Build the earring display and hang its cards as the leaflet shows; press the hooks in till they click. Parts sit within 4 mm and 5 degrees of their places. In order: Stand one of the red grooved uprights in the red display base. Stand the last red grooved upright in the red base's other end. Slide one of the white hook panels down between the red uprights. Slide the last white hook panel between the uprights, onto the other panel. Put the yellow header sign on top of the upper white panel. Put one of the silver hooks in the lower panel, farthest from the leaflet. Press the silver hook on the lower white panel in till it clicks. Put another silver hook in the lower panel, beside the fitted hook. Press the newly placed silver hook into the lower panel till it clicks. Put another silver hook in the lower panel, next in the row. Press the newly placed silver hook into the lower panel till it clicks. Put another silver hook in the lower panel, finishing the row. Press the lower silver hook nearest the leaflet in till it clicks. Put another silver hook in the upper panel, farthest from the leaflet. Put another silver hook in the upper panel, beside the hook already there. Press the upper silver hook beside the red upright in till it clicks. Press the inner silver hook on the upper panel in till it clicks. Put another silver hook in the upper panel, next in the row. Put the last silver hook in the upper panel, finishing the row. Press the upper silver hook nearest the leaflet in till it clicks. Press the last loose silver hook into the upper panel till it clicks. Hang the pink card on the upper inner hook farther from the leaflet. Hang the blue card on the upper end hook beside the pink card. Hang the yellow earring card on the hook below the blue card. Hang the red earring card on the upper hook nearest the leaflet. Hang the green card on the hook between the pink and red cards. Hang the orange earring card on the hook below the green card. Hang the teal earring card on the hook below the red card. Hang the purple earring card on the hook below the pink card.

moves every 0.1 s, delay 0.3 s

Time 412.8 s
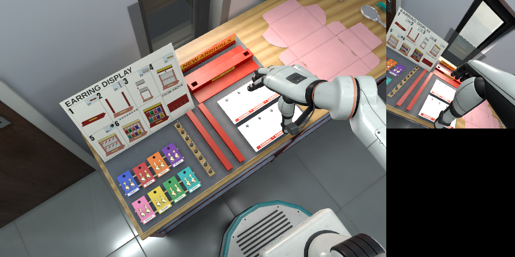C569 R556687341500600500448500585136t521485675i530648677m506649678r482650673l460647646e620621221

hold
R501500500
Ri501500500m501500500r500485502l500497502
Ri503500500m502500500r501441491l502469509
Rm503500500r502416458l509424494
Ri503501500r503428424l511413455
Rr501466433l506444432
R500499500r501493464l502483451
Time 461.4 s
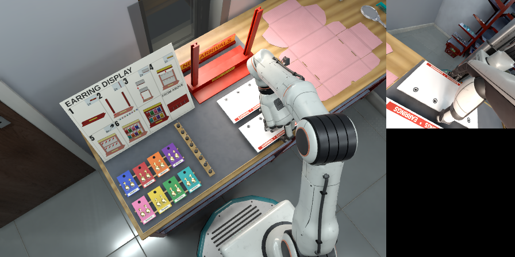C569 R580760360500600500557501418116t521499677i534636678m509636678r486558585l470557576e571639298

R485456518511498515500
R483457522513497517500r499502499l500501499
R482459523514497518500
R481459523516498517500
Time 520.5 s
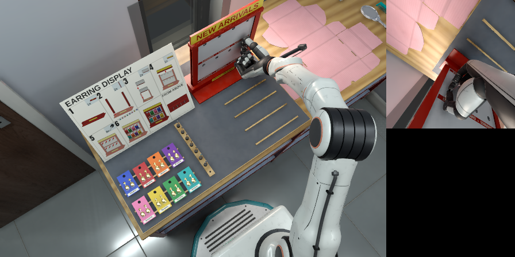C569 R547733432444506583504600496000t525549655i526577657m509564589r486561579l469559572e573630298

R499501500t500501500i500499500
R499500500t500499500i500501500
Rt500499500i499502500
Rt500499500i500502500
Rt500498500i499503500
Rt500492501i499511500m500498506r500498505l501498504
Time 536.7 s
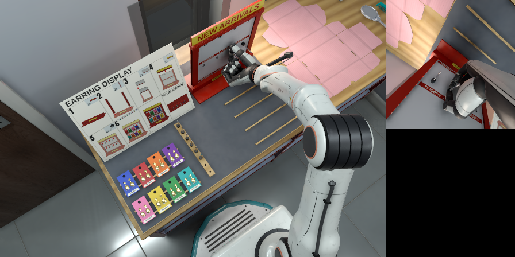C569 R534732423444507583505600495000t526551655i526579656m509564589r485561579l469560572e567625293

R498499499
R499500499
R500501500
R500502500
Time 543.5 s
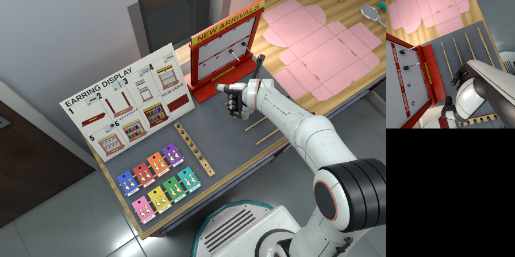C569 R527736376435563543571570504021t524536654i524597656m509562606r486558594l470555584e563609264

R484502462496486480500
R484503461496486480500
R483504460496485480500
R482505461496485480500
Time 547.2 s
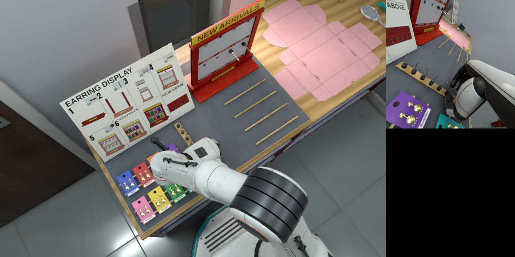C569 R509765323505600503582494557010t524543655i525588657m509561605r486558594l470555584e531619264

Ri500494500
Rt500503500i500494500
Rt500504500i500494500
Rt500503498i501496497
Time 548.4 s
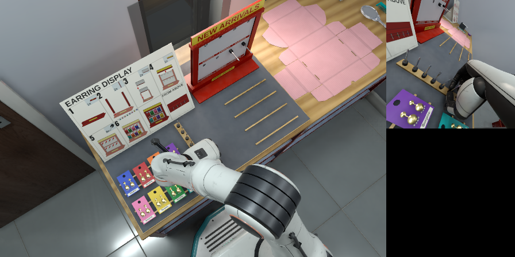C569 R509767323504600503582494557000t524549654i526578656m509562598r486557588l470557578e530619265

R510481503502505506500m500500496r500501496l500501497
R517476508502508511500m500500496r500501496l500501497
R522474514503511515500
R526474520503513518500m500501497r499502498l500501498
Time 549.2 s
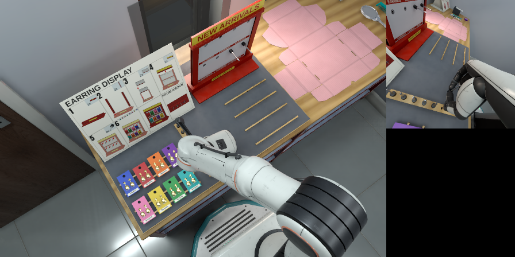C569 R520751333475596511591519538000t524549654i526578656m509562589r486560580l469559572e553608256

R518486534504514518500
R516488535504514519500
R514490535504514519500
R511490535504514518500
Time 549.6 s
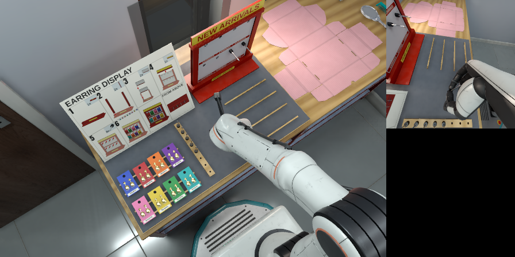C569 R527744348452584524587544520000t524549654i526578656m509564589r485561580l469559572e562607253

R508491535504513517500
R506494532504512516500
R504495530503512515500
R502495528503511514500
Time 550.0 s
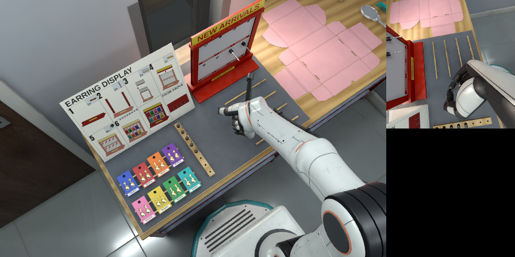C569 R531739364437567539575566506000t524549654i526578656m509564589r485561580l469559572e565607257

R500496526503510514500
R499497525503509513500
R498498525503509513500
R497497525503509514500
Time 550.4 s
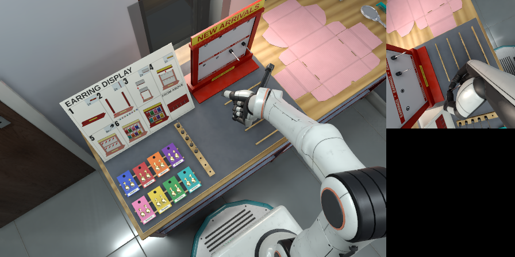C569 R533736378432550554558581498000t524549654i526578656m509564589r485561580l469559572e566609264

R495498524503509514500
R494498525503509514500
R492498526503509514500
R490498526503509514500
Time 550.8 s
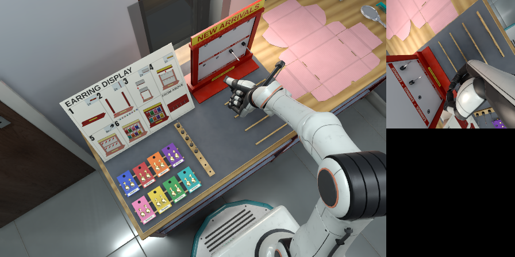C569 R532734391432534565540591495000t524549654i526578656m509564589r485561580l469559572e566612272

R489499524503509513500
R489500520502508512500
R489500517502507511500
R489500513502505508500
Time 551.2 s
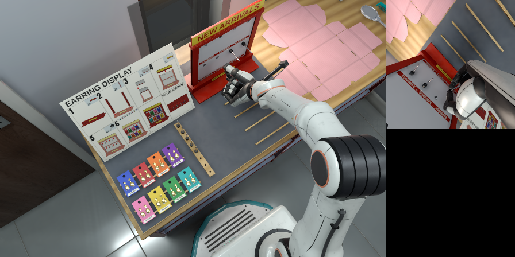C569 R529733403437518576520598494000t524549654i526578656m509564589r485561580l469559572e566616281

R490499509502503506500
R493500504501502504500
R495499502500501503500
hold
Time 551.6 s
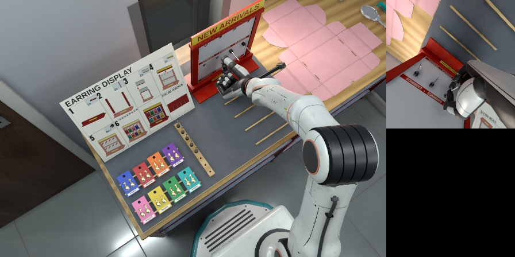C569 R526732410443508582507600495000t524549654i526578656m509564589r485561580l469559572e564620286

hold
hold
hold
hold
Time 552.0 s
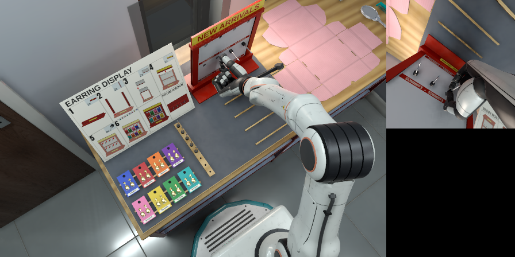C569 R525732411444507582505600495000t524549654i526578656m509564589r485561580l469559572e564620286

Rt504521490i504482490
hold
R499499498
hold
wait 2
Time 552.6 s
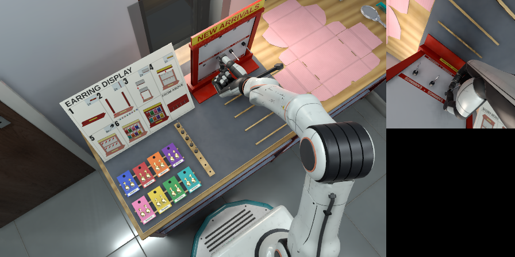C569 R525732411443507582505600495000t525550654i526578656m509564589r485561580l469559572e564620286

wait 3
R499499501
R497499503
R496499505501500501500
R496498505
R496498506
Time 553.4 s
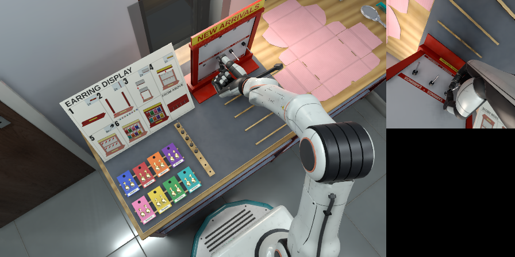C569 R524732412443506582504600495000t525550654i526578656m509564589r485561580l469559572e564621287

R497498505
R497499504
R498499503
R499498502
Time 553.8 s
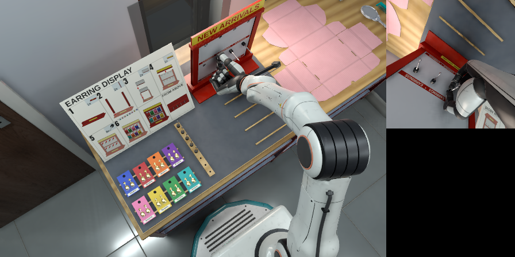C569 R522732414443505582504600496000t525550654i526578656m509564589r485561580l469559572e563622289

R501498501
R499499501
R498499500
R498500500
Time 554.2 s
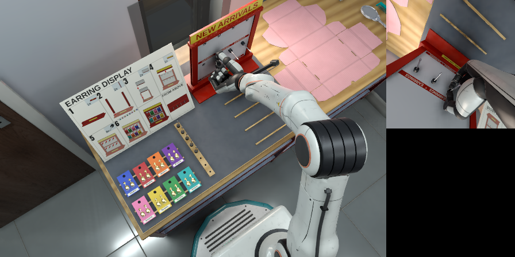C569 R522732415443506582504600496000t525550654i526578656m509564589r485561580l469559572e563622289

R499500501
R500501500
R500503500
R501503499
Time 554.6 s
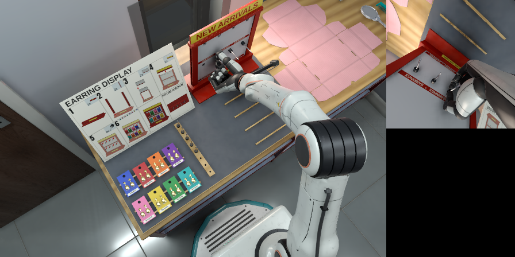C569 R522732415443505582504600496000t525550654i526578656m509564589r485561580l469559572e562622289

R501502498
R501502498
hold
hold
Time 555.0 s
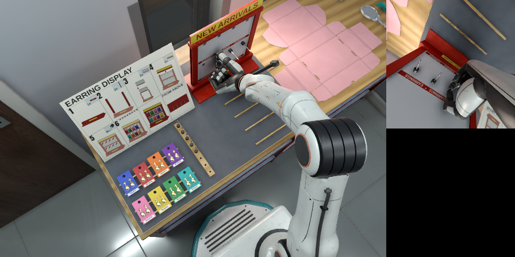C569 R522732415443505582504600496000t525549654i526578656m509564589r485561580l469559572e563622289

hold
R500501499t501511495i502491495
R500500500t501500500i500499500
Rt500499500i500501500
R500499500t500499500i500502500
Rt500499500i500502500
Rt500498500i500503500
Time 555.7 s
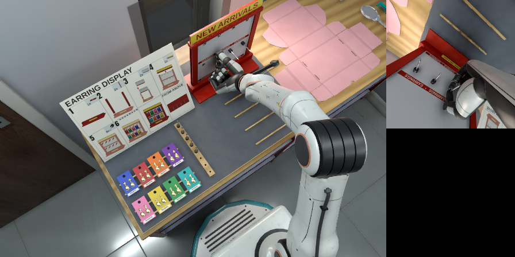C569 R522733415443505582504600496002t525547655i526578657m509564589r485561580l469559572e563622289

Rt499492501i498511500m500499506r500499502l501498504
Rt499491501m500498510r500497509l500498504
Rt499494500i499507500m500497511r500499507l501497508
Rm500500508r500499504l500499505
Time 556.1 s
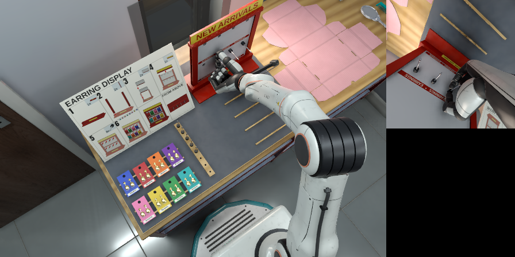C569 R522733416443505582504600496007t525545655i526583657m509563590r485561580l469559573e562622289

R501499498m500500506r500500503l501500505
R502499496t500501500r500500503l501500502
R504499494t500503500m500500503r500500503l501500502
R506500492t500504500r500500503l500500502
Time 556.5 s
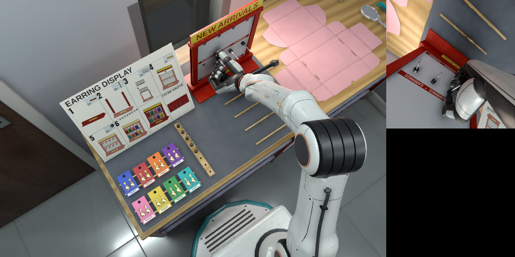C569 R522733415443505582504600496016t524539655i525590657m509562602r486558588l469557580e563622289

R506502492l500500502
R504504494500500501500t500502500r500499502
R500504499r500499502l501499501
R498504502l501499501
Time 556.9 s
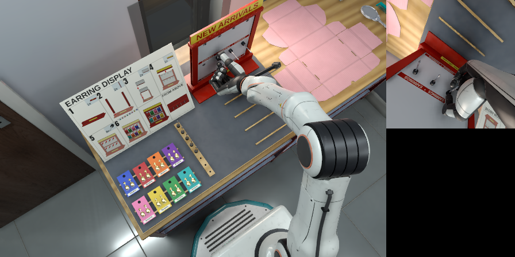C569 R524733413443505582504600496012t524542655i525590657m509561605r486558592l469557583e563621288

R496504504
R496504504
R496506504
R495508505t501503501
